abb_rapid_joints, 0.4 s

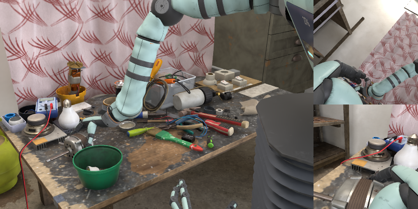R joints 109 38 -147 72 163 44 26, 735 -223 45, 42 50 -76, 76 -64 0, 81, tips 13 -9 104, 17 89 104, 4 90 105. L joints 16 56 -46 106 2 58 74, 360 122 163, -14 -98 13, -96 10 -27, 81, tips 13 10 103, 18 -89 104, 3 -89 105. Torso joints 16. Camera 384 619 550, 12 -91 -39, -99 -13 0
T_ROB_R: MoveAbsJ [109.2,38.0,-146.7,72.4,163.3,43.5,25.8], vmax, fine, tool0;
T_ROB_R: g_MoveTo 80.6;
T_ROB_R: Set_thumb [12.9,-9.5,103.6];
T_ROB_R: Set_index [17.5,89.2,104.1];
T_ROB_R: Set_middle [3.6,89.6,104.8];
T_ROB_L: MoveAbsJ [15.9,56.3,-46.5,105.9,1.7,58.0,73.8], vmax, fine, tool0;
T_ROB_L: g_MoveTo 80.6;
T_ROB_L: Set_thumb [12.7,10.3,103.3];
T_ROB_L: Set_index [17.8,-89.0,104.3];
T_ROB_L: Set_middle [3.4,-89.5,105.3];
Set_torso [16.0];

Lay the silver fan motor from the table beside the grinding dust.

T_ROB_R: MoveAbsJ [114.1,49.0,-142.5,85.6,161.7,46.7,16.2], vmax, fine, tool0;
T_ROB_R: Set_thumb [12.9,-10.4,103.6];
T_ROB_R: Set_index [17.5,89.2,104.5];
T_ROB_R: Set_middle [3.6,89.7,104.8];
T_ROB_L: MoveAbsJ [15.9,56.4,-46.4,106.1,1.8,57.9,73.7], vmax, fine, tool0;
